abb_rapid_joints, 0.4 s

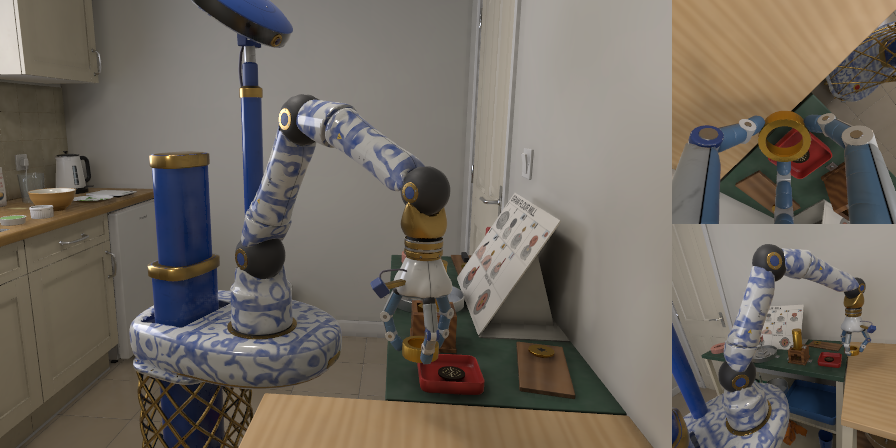R joints 19 22 -4 94 2 64 -146, 492 -178 111, 1 0 -100, -54 84 -1, 52, tips 0 -33 146, 29 17 146, -30 17 146. Torso joints 458. Base. Camera 716 -934 468, -44 88 -20, 89 45 0
MoveAbsJ [19.1,21.7,-4.3,93.6,1.7,64.4,-146.4], vmax, fine, tool0;
g_MoveTo 51.7;
Set_thumb [0.0,-33.1,146.4];
Set_index [29.5,16.6,146.4];
Set_middle [-30.2,17.1,146.4];
Set_torso [458.2];
Set_base [0.0,0.0,0.0];

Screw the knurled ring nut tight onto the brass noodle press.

MoveAbsJ [13.4,13.0,0.1,95.8,0.1,71.5,-145.4], vmax, fine, tool0;
g_MoveTo 37.1;
Set_thumb [0.0,-20.5,142.2];
Set_index [11.7,6.9,139.4];
Set_middle [-12.4,7.2,139.7];
